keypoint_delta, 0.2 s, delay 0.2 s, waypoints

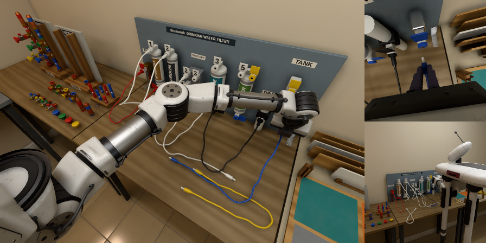R 370 544 445, 21 92 33, 85 0 -53, 12. Base. Camera 684, -3 72 69, 100 4 0

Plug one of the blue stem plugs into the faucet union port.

R501500503512500493491500506 B500500500
